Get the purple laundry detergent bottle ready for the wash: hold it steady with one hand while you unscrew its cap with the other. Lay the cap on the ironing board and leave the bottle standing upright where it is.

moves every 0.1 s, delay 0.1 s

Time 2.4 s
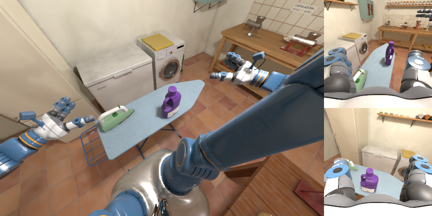C555 R566568354424507564564493577114t500428616i515570617m485570617e559518278 L424582307556507583583494445114t500572616i515429617m485429617e423522218

hold
R498503505497501500500t500505500i500494500m500494500 L505505503
R494508513491501499500t500511500i500488500m500488500 L512512508500501501500
R489513523485503499500t500511500i500489500m500489500 L519521514500502501500
R484518530480505498500t500510499i500490499m500490499 L525528520499503501500
R480521533475507498500t500510499i500490499m500490499 L530534523499503501500
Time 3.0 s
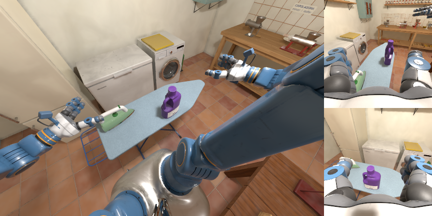C555 R562572362426519565566505575098t500438616i515559618m485559618e559518279 L431589312557508581582494443114t500572616i515429617m485429617e420523223

R478523534472509497500t500511500i500490500m500490500 L534539525499503502500
R478524531472511497500i500494501m500494501 L536541525499503502500
R478523526473512497500t500501500i500498500m500498500 L537541526500503502500
R478522521475513496500t500503500i500498500m500498500 L536542526500503502500
R479520517478513496500t500514499i500489499m500489499 L535542525499504502500
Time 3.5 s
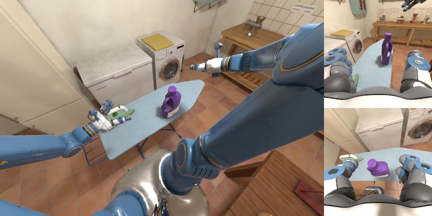C555 R549585378440555558579535550079t500448616i515550618m485550618e558518283 L450611326562510577578496438114t500572616i515429617m485429617e411535247

R480518513480513496500t500502500i500498500m500498500 L534543525499504502500
R481517510481513496500t500508499i500493499m500493499 L534543525499503502500
R483515507484513496500t500495500i500503500m500503500 L534544525499503502500
R484514504486513496500t500495500 L533544525500503501500
R484514502486513496500i500504500m500504500 L532545525500503501500
